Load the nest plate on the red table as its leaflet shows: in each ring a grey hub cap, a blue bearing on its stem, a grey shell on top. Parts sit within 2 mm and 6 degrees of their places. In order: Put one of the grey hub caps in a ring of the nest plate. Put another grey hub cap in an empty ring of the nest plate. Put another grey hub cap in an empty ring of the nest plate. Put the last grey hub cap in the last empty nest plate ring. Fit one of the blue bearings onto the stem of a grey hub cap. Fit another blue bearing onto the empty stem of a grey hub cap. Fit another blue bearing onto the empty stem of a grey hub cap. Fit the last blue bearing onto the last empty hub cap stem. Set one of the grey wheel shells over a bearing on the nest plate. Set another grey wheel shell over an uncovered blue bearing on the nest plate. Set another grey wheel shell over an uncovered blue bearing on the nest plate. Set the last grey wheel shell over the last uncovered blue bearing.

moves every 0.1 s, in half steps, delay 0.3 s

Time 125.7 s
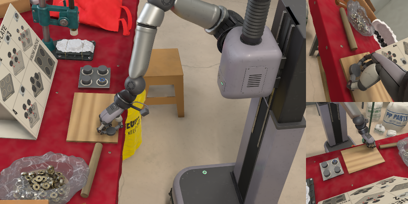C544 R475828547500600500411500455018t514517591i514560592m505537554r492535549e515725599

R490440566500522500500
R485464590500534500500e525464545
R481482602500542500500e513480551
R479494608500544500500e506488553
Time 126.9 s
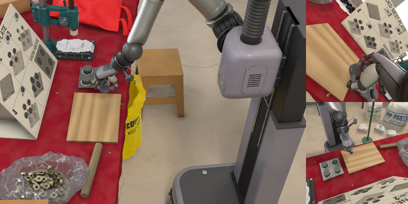C544 R467815590500600499401500511019t514517591i514560592m505538552r492536547e525711617

R486514578500526500500
R493520551
R497522525
R499516509
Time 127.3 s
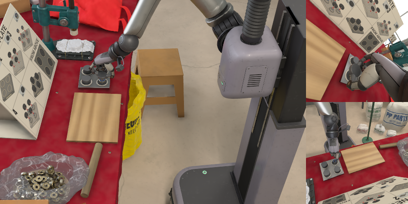C544 R464817608500600499406500534019t514517591i514560592m505538552r492536547e525712622

hold
R501502498
hold
hold
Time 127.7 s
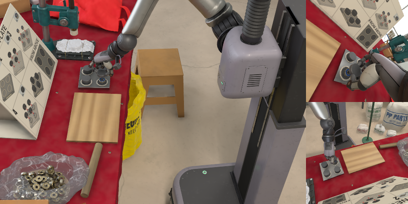C544 R463820611500600500406500535019t514517591i514560592m505538552r492536547e524715624

R503506500493500503500
R504516501485500507500
R506522502481500509500
R505524503480500510500
R504520501485500507500
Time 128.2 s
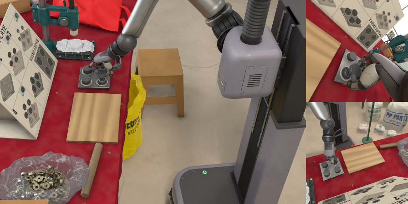C544 R463821611499600496406500535019t514517591i514560592m505538552r492536547e523716627

R504516498
R499508494
R499504492
R497502493506500499500
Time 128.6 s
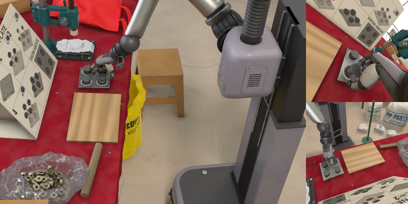C544 R464825611495599487406500535019t514517591i514560592m505538552r492536547e523722637

R499502494511500495500
R501502496516500494500
R502504497519500494500
R501504498517500493500
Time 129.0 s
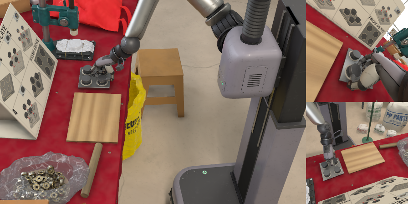C544 R463826610495599489406499535019t514518591i514560592m505538552r492536547e522722634

R503506500513500495500
R503504500508500496500
R503504500
hold
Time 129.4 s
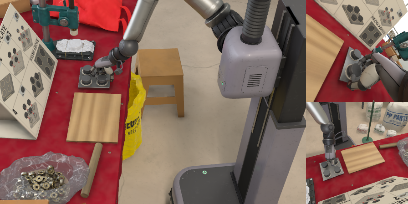C544 R463826610499600499406499535018t514518590i514560592m505538552r492536547e520720626

hold
hold
hold
hold
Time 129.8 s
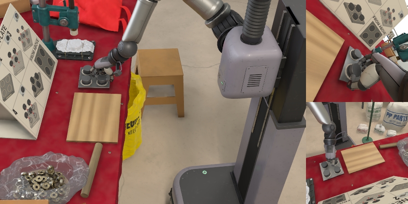C544 R464826610499600501406499535018t514518590i514560592m505538552r492536547e520719625

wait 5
R503490500e507496505
R501476498e513484502
R502464497
R501460496
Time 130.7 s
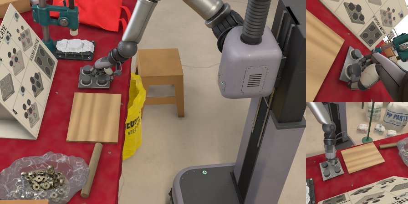C544 R464826610500600501406499535018t514518590i514560592m505538552r492536547e520719625

R501470496
hold
hold
hold
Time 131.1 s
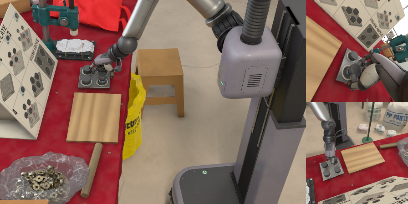C544 R464820610500600501406500535019t514518591i514560592m505538552r492536547e523715624

R503508502493500503500
R504518505489500505500
R504526508484500506500
R503526507484500508500
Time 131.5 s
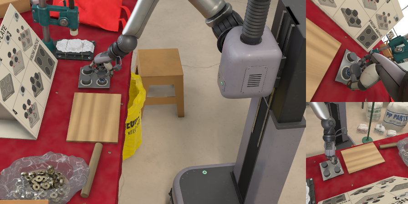C544 R464820610499600499406500535019t514518591i514560592m505538552r492536547e523715624

R503520502488500506500
R503514500
R501508496
R500504493
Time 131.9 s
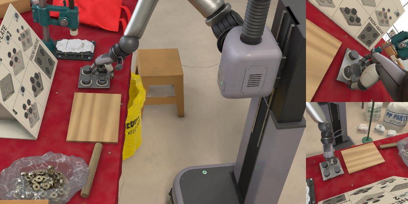C544 R464825611496600491406499535019t514518591i514560592m505538552r492536547e523720634

R499502492504500498500
R499500494510500497500
R498502496513500495500
R501502498519500494500
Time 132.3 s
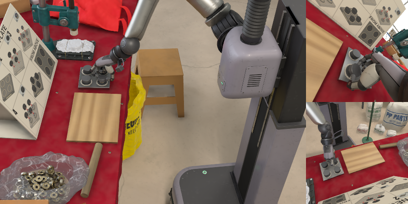C544 R464826610496599491406499535019t514518591i514560592m505538552r492536547e522721634

R501504498516500494500
R503504500513500495500
hold
hold
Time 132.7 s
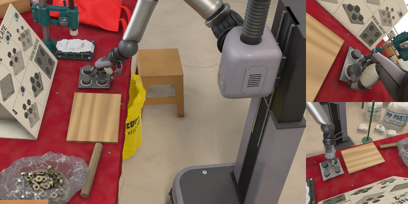C544 R464827610499600501406499535019t514518591i514560592m505538552r492536547e520720626

hold
hold
Rt500502500i500496499
Rt500500501i500499500
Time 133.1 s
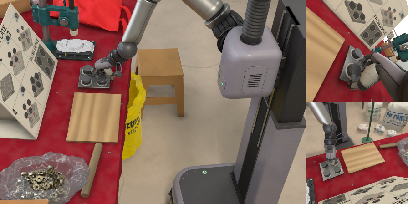C544 R464827611500600503406499535019t514518590i514560592m505538552r492536547e520720624

Rt500498500i500501500
Rt500497500i500503500
Rt500496500i500504500
Rt498495500i499506500m500499502r500499502
Rt499497500m500499506r500499504
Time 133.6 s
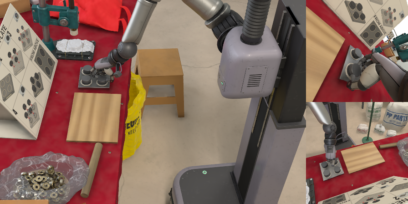C544 R464827611500600503406499535021t514516591i514562592m505538552r492536547e519720624

Ri499502500m500499507r500498505
Rm500499506r500499505
Rm500500504r500499505
Rm500500503
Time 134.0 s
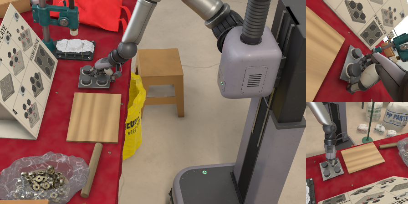C544 R464827611500600503406499535027t512512591i513567592m505537556r492535549e519720624

Rr500500502
hold
hold
R501484498
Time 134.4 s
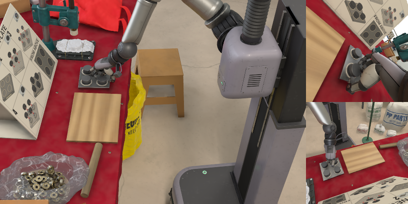C544 R464827611500600503406499535027t513512591i513567592m505536562r492534555e519720624

R501468498t500497501i500504501
R508444503t500492507i500512510
R519426508t500488512i500518513
R544418521t499482511i500515509
R567422533t500485506
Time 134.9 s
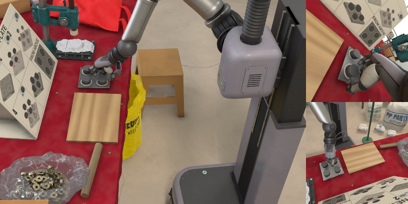C544 R464823611500600503406499535033t513509593i513572595m505536562r492534555e522716623

R580434540t500492501i500503499
R578448539t500497499
R564462531
R547474524
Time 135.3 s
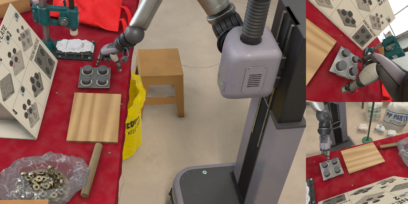C544 R473809616500600503406499535057t513491604i513585605m505536562r492534555e535705626

R527486514
Re513496509
hold
hold
